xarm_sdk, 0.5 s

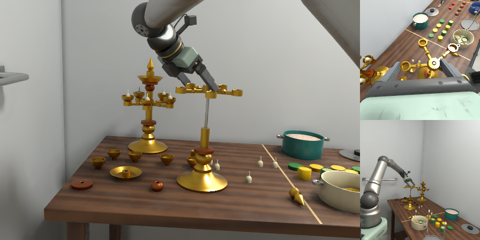R 617 -89 268, -8 -73 -68, -99 11 0, 106. Base. Camera -4 566 376, 71 -67 -23, -68 -73 5
arm.set_servo_cartesian([616.7, -88.9, 267.8, 180.0, -47.0, -96.5])
arm.set_gripper_position(817)
base.move(0.0, 0.0, 0.0)

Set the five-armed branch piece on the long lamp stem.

arm.set_servo_cartesian([616.5, -88.3, 199.0, 179.6, -47.1, -96.2])
arm.set_gripper_position(739)
